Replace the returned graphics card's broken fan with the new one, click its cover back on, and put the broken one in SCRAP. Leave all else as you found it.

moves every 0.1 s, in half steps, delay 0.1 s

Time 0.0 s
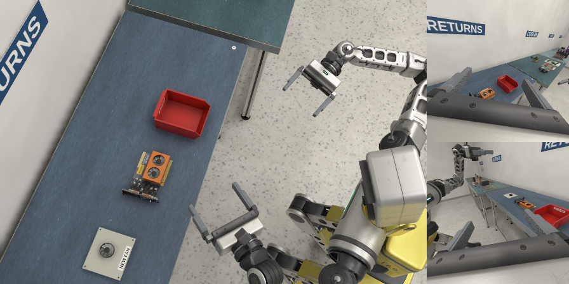C567 R584791411434517427425487565110e691787438 L516750325449514585586510550110e546790224

hold
B505500504
B516500513
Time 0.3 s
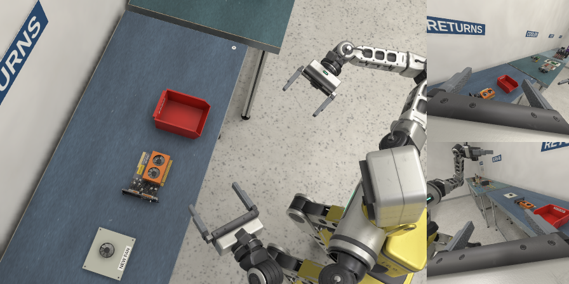C567 R584791411434517427425487565110e691787438 L516750325449514585586510550110e546790224

B531501525
B545501535
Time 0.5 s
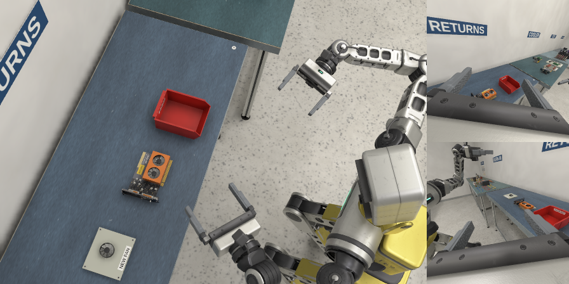C567 R578791411436516425423487563110e687787441 L512749323447514584585510552110e545790224

R496502500 L496502500 B553502542
B555502544
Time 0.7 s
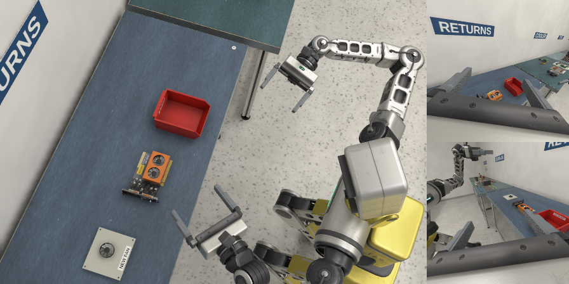C567 R568791413439517422421487560110e673787448 L506750322444514581583510555110e542790224

B552502542
B543502535
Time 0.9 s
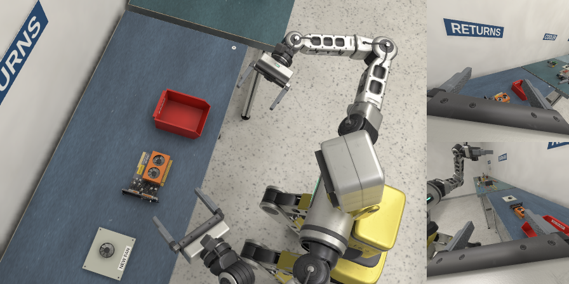C567 R550791414445517418417487554110e653787456 L495750319438514577579510561110e539790224

B530501524
B514500512
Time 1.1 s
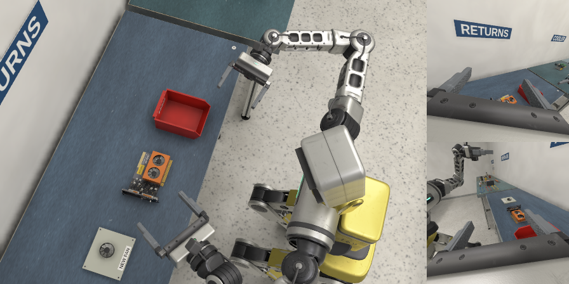C567 R534791413450517415413488548110e636787462 L484750315433514573574510566110e535790223

R504498501 L504498501
hold
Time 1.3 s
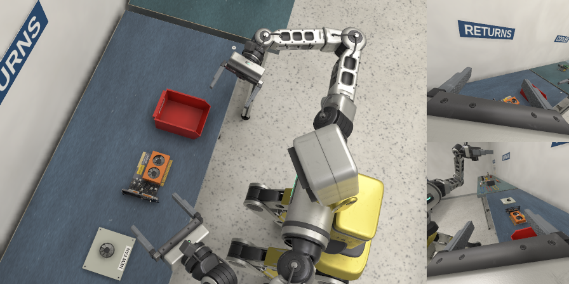C567 R530791413452517414413487547110e629788464 L482750315432514572574510567110e534790223

hold
hold
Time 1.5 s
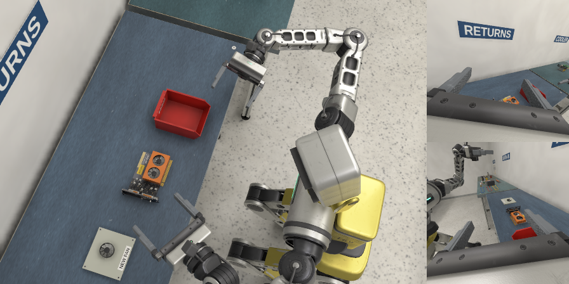C567 R532791413451517414413487547110e630787463 L483750315432514572574510567110e534790223

hold
R484508489505498497468 L498520514492508498465
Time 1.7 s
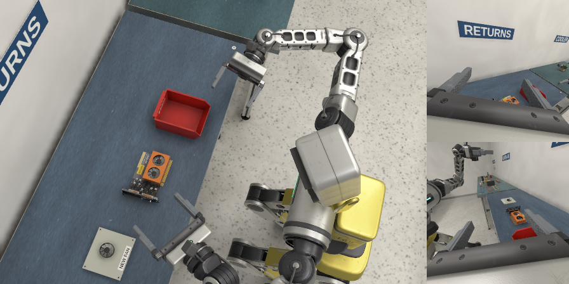C567 R532791413451517414413487547110e630787463 L483750315432514572574510567110e534790223

R467518478511496493500 L493544529485518495500
R448528466516496488500 L489570545478528491500
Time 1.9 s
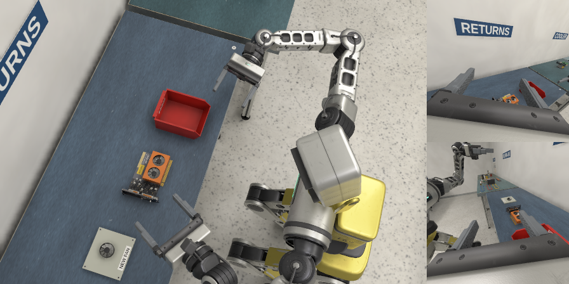C567 R530792412452518414412487546089e628790464 L483751316434516574575511565098e533791224

R433534457519496487500 L488586555472536490500
R421540450523494484500 L486598561468540488500
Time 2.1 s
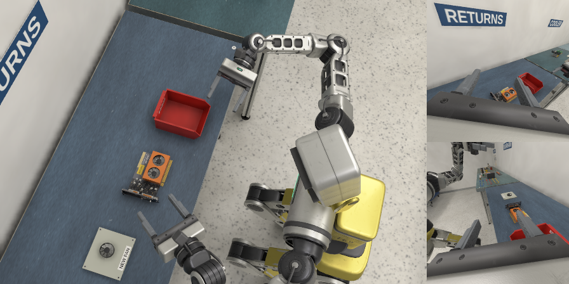C567 R523795407455527415411489543078e619798465 L482761322446527579584514553075e530793226

R418542447526494483500 L488602563466540488500
R416542444526494483500 L488602561466540488500
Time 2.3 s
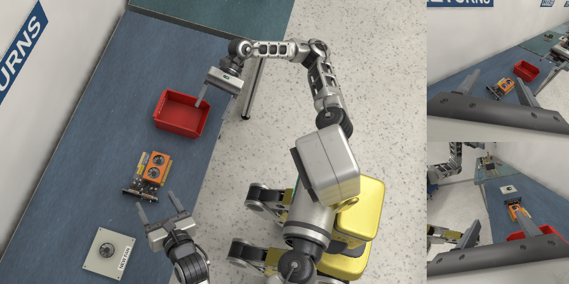C567 R514800402460537416409491540078e605805465 L480772329460539583591516537075e524796231

R416544446526494483500 L488602561466542488500
R418546447526494483500 L489602559466542488500
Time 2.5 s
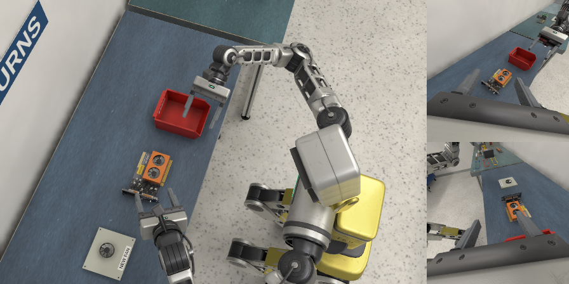C567 R507803397464545419408493537078e591807462 L479780334471549582596516525075e518799238

R420546447525494485500 L489600557466542488500
R421548450523494486500 L487600557467542490500
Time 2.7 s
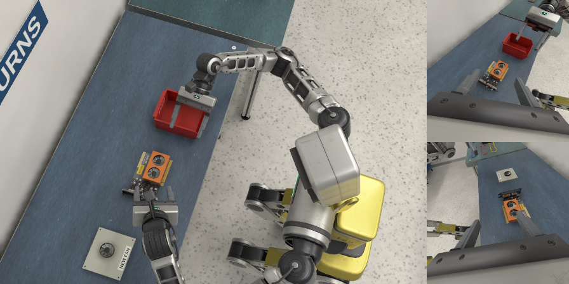C567 R496809389471558424406496533078e577806457 L477794342491563577599512502075e512802246

R428552456519496487500 L485602558467540490500
R441552466511498491500 L483598558471532492500
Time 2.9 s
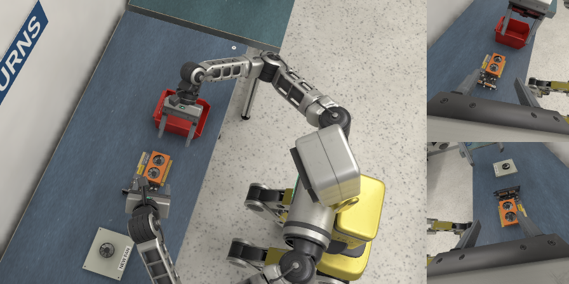C567 R487815384476565428405499531078e566804451 L476806349505572569599507485075e507803256

R455550476505500497500 L483588558479524494500
R469542487 L483570549488512497500
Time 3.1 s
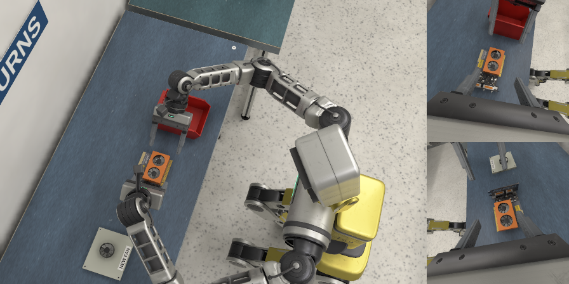C567 R483819381478568430405500530078e559804445 L475814354514577562597503475075e503804266

R479530492 L485552537
R487518494500500500500 L489532524
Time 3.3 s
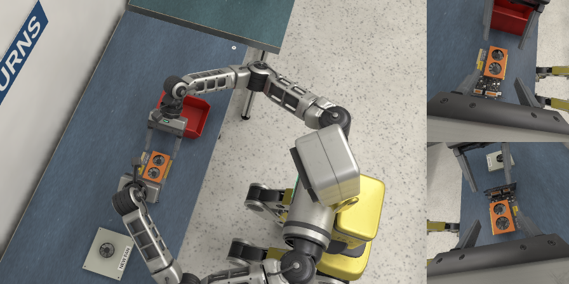C567 R479824379478569431405500530078e556805442 L473822359519580557595500469075e502806274

R493510496 L492518514
R496504499 L496508507
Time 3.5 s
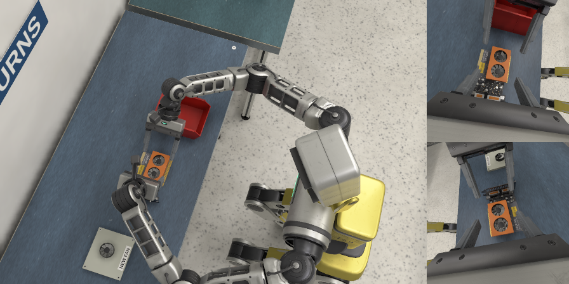C567 R477826378478569431405500530078e555806440 L472826362518580557595500470075e502807276

R498502499 L499504504500500500500
L499502502
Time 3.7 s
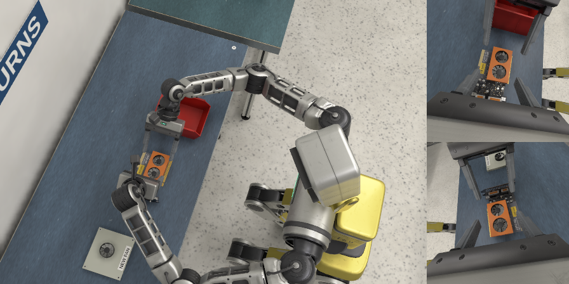C567 R477826378478569431405500530078e555806440 L471827363518580557595500470075e501807277

hold
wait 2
R496516486 L505514512
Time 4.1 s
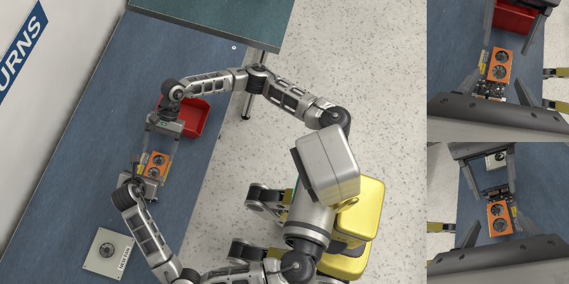C567 R477826378478569431405500530078e555806440 L471827363518580557595500470075e501807277

R493530473 L510530524
R493540469 L511544526
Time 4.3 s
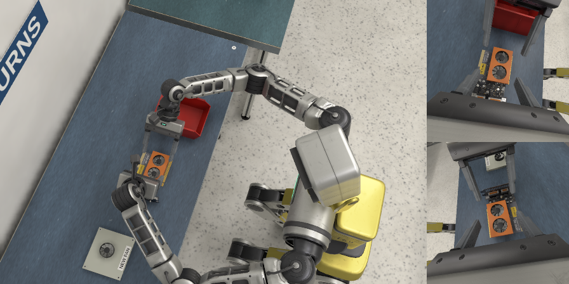C567 R477828377478569431405500530078e554807439 L471828364518580557595500470075e502808278

R491540474 L508550521500498500500
R494540484500498500500 L504550514
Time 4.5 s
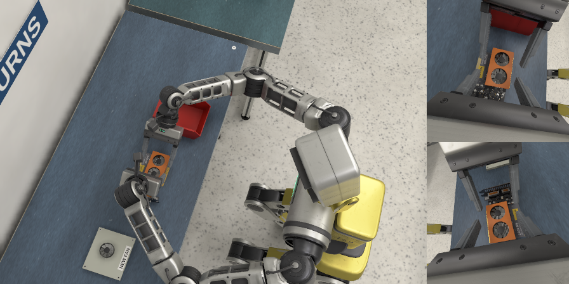C567 R476831374478569431405500530078e554809438 L472832367518580557595500470075e502810279

R498536493 L502546507
R498524499 L502542501
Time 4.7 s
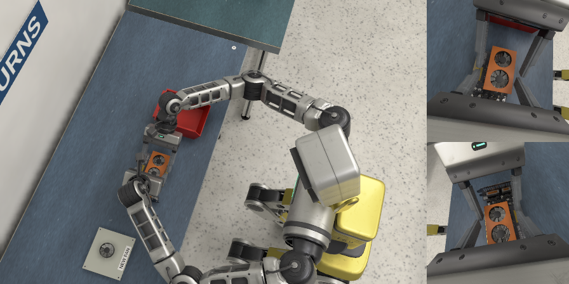C567 R475836371479569431404500530078e553811436 L473839369518580557596500471075e503813280

R498514499 L501536498
L501540496
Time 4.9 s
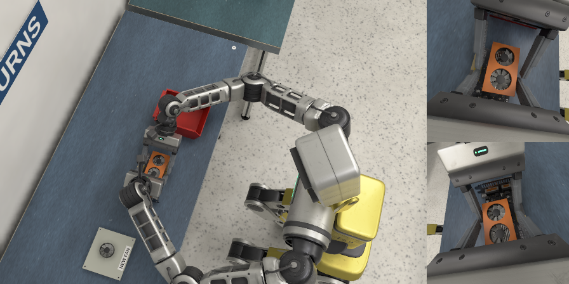C567 R475839371479569430404500529078e553812435 L473842369518580557596500471075e503814279

R498504501 L502552494
R498504501 L502554494
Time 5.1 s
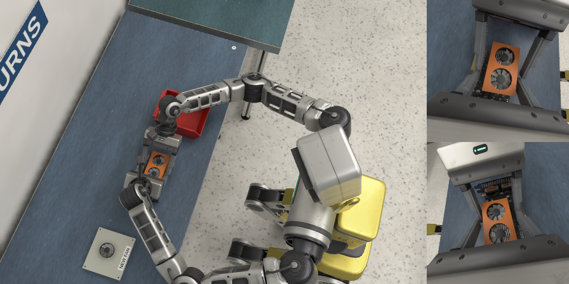C567 R475840371479569431404500529078e553812435 L473843369518579559596500471075e504815279

R498504501500500500462
hold
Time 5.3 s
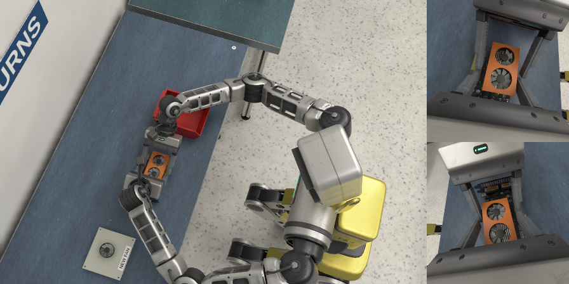C567 R475840371478569431404500529078e553812435 L473843369518578560596500471075e504815279

hold
hold
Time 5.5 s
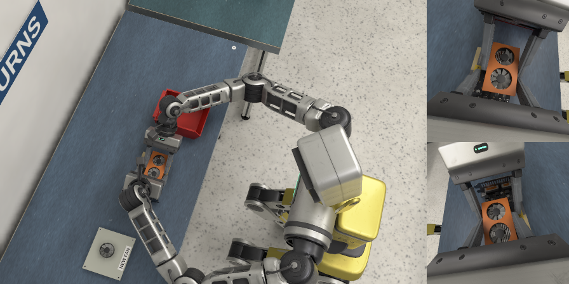C567 R475840371478569431404499529058e553813435 L473843369518578560596500471075e504815279

R496500501
R496494501
R496486501
R498476501
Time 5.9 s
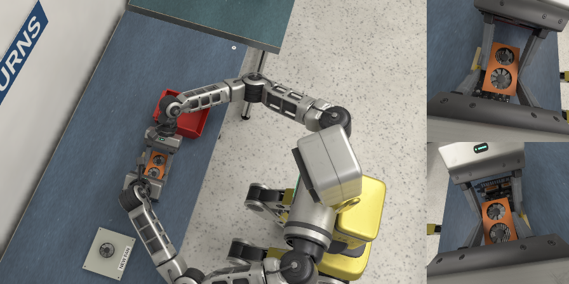C567 R475840371478569431404500529059e553813435 L473843369518578560596500471075e504816279

R499476504
R498478506
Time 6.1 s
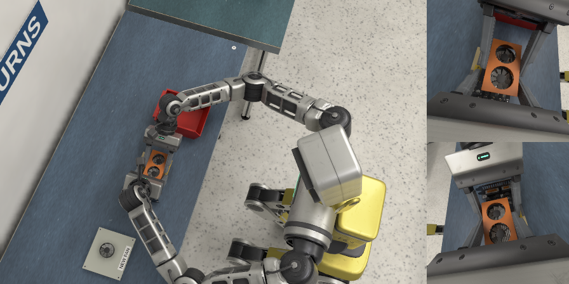C567 R475837371478569431404499529059e553811436 L473843369518578560596500471075e504816279

R499480512
R503486520
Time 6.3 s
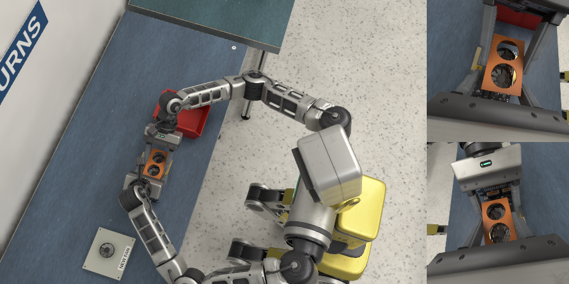C567 R475834372478569431404499529059e553810436 L473843369518578560596500471075e504816279

R505494524
R505500524
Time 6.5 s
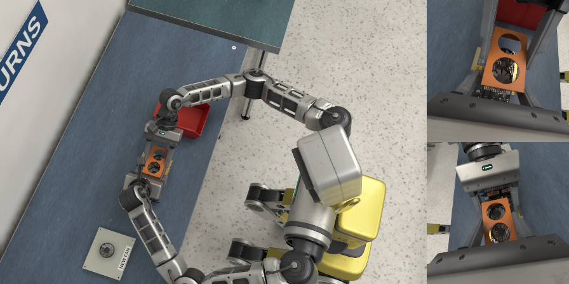C567 R476832374478569431404499529059e553809437 L473843369518578560596500471075e504816279

R501504519
R497504510
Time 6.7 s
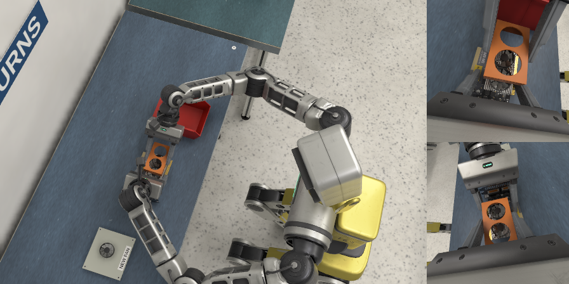C567 R477831376478569431404499529059e555809439 L473843369518578560596500471075e504816279

hold
hold
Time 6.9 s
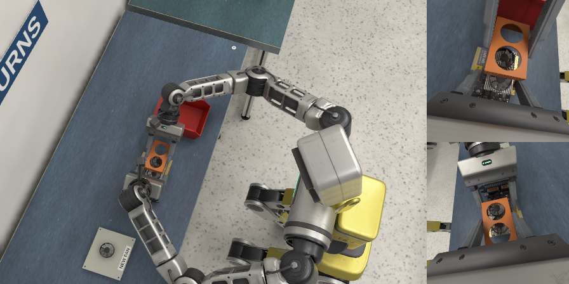C567 R477831377478569431404499529059e555809439 L473843369518578560596500471075e504816279

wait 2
R496506501
R494506500
hold
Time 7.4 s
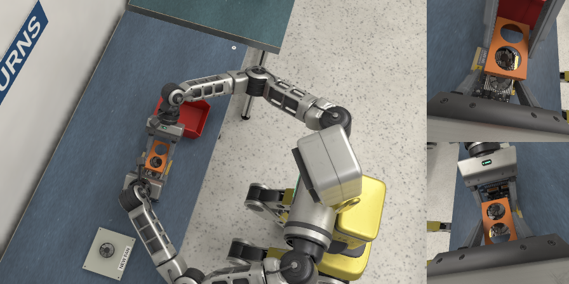C567 R477832377478569431404499529059e555809439 L473843369518578560596500471075e504816279

hold
hold
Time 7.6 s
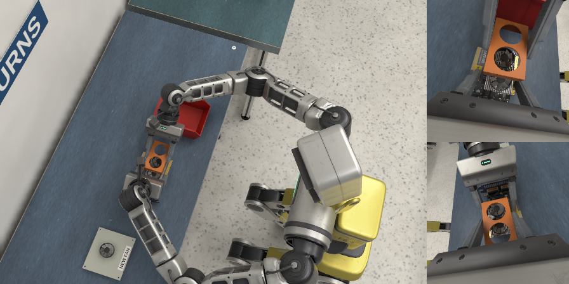C567 R477832377478569431404500529059e555809439 L473843369518578560596500471075e504816279

R523504494
R550506486501500498500e533502535
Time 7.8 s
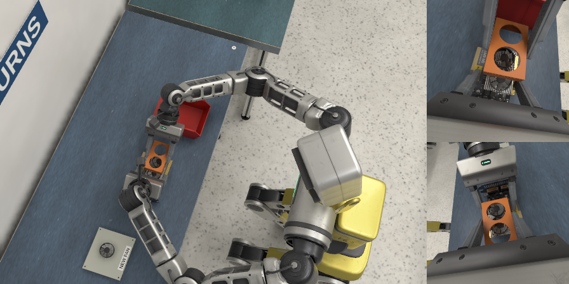C567 R477832377478569431404499529059e555809439 L473843369518578560596500471075e504816279

R575508478502500499500e546504543
R588510472
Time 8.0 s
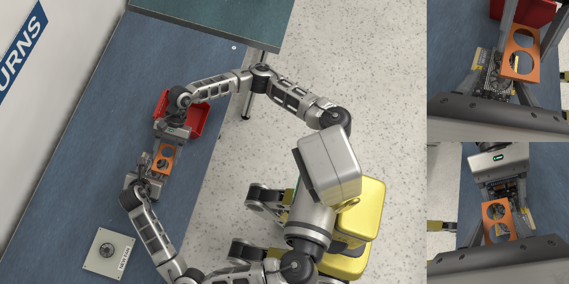C567 R484832375478569431405499530059e558809443 L473843369518578560596500471075e504816279

R582522464501500498500
R560536459
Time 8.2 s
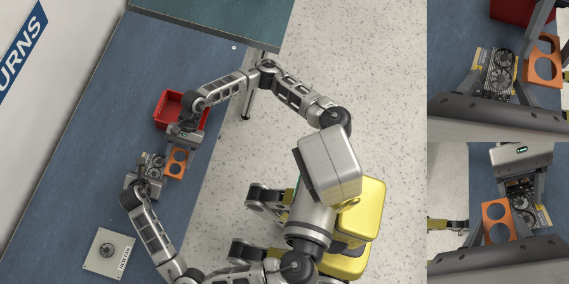C567 R494833372478570432405499530059e564810447 L473843369518578560596500471075e504815279

R528542462
R502540473
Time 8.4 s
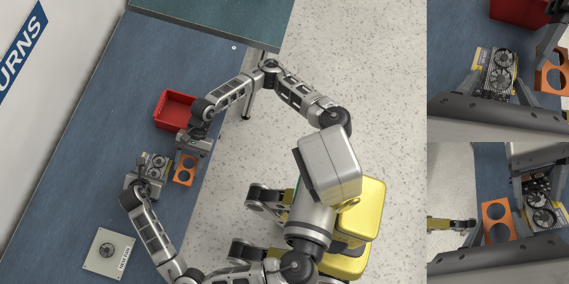C567 R500837367478570432405499530059e567812449 L473843369518578560596500471075e504815279

R492532485
R493524494501500498500
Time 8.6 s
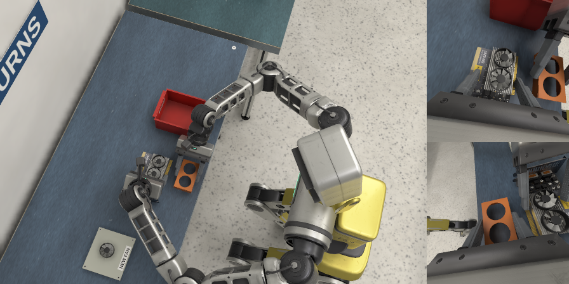C567 R500840365478570432405500530059e567814448 L473843369518578560596500471075e504815279

R496516499
R496508501500500500514
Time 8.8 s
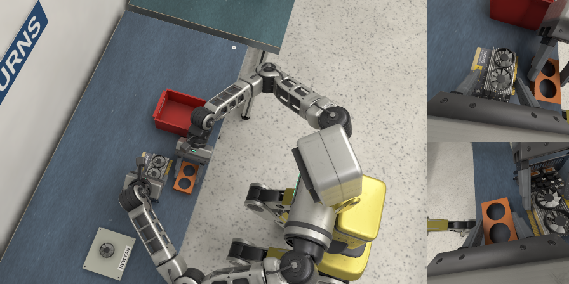C567 R500843364479570432405500530059e566815447 L473843369518578560596500471075e504815279

hold
hold
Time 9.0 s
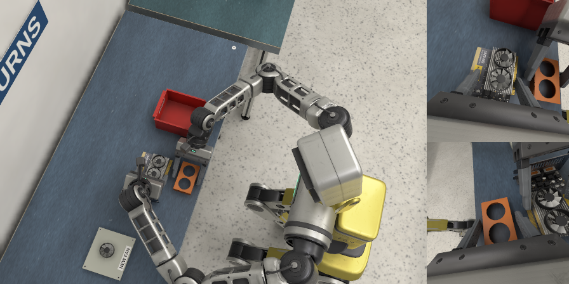C567 R500843364478570432405500530073e566816447 L473843369518578560596500471075e504815279

hold
R498498501
R499476504
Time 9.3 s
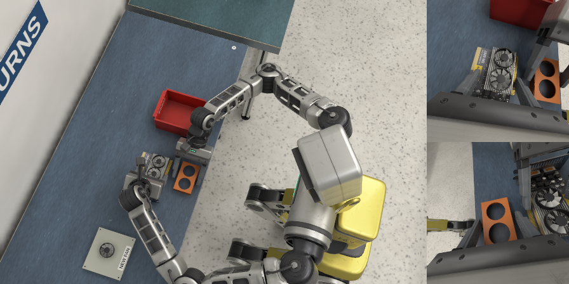C567 R500843364478570432405500530073e566816447 L473843369518578560596500471075e504815279

R496452507
R481436522502500499500
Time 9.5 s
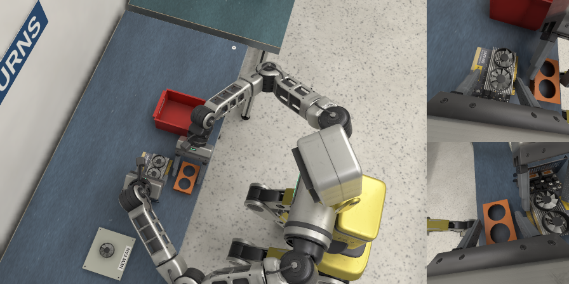C567 R500839364478570432405499530073e566815447 L473843369518578560596500471075e504815279

R462432537
R439458551505500497500
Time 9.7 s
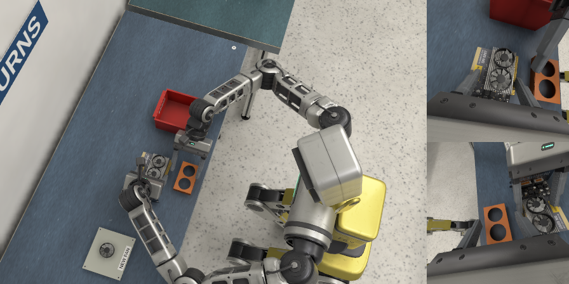C567 R498832367478571433405499530073e565811448 L473843369518578560596500471075e504815279

R423490556505500497486
R424506546
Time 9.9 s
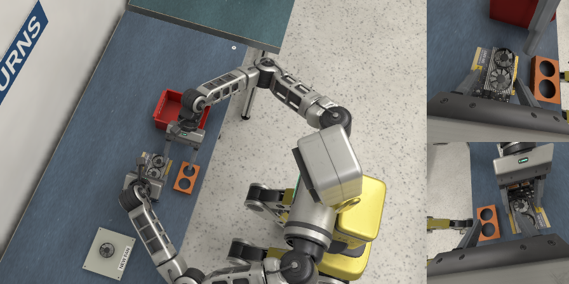C567 R491828373479572434405499530071e562807447 L473843369518578560596500471075e504815279

R437510531502500499500
R455510518
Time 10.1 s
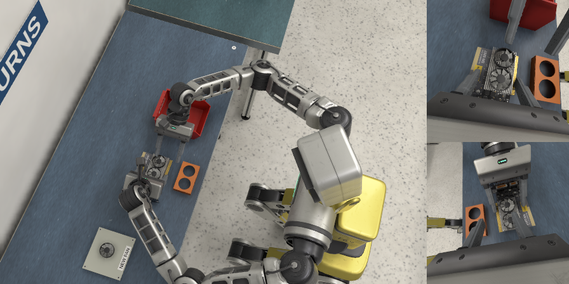C567 R485828377479573434405500530059e558806444 L473843369518578560596500471075e504815279

R472510510
R482506505
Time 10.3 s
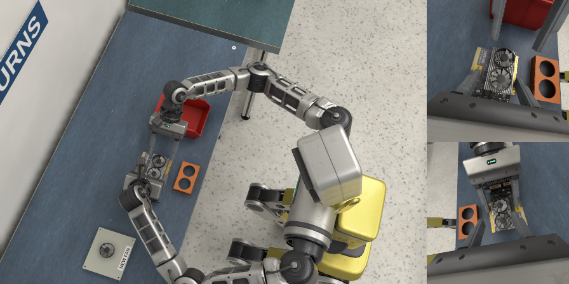C567 R479829379480573435404500529059e556805441 L473843369518578560596500471075e504815279

R489504503
hold
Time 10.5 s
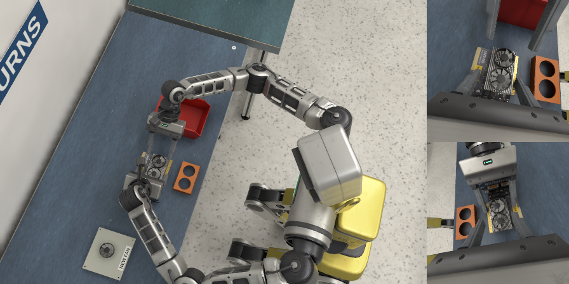C567 R478829379480573435404500530059e555805440 L473843369518578560596500471075e504815279

hold
hold
R492522491
